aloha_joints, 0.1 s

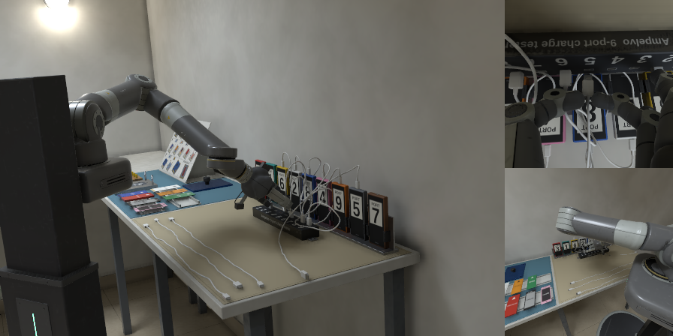R joints -19 79 -61 126 -5 -71 12, 553 -354 76, 65 -39 -65, 59 81 9, 8, tips 0 -18 159, 30 93 177, 0 13 161, -30 93 177. Torso joints 868. Base. Camera -991 -1081 537, 86 47 -19, 46 -88 -7
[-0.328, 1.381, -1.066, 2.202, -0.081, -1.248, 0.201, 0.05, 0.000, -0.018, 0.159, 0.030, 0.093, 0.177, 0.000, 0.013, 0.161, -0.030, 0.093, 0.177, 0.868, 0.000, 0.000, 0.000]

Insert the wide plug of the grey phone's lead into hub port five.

[-0.328, 1.385, -1.068, 2.199, -0.086, -1.249, 0.197, 0.00, 0.000, -0.010, 0.154, 0.030, 0.093, 0.177, 0.000, 0.001, 0.154, -0.030, 0.093, 0.177, 0.868, 0.000, 0.000, 0.000]
